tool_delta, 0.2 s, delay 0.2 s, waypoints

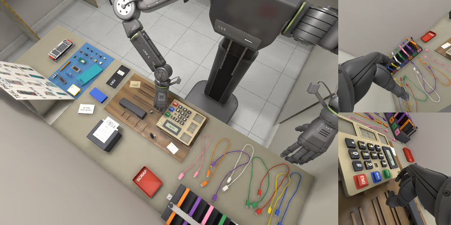R -60 855 358, -13 99 1, -5 1 -100, 18, tips 14 18 90, 14 61 92, 5 37 62, -8 34 55, -18 33 49. L 346 530 106, 0 100 0, 58 0 81, 81, tips 13 10 103, 18 -89 104, 3 -90 105, -11 -90 102, -24 -88 86. Base. Camera 1738, -3 93 36, 100 3 0

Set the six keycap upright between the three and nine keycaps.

R454507509494493467501t500501500i500500500m500500500r500500500l500500500 L499501500 B499499500
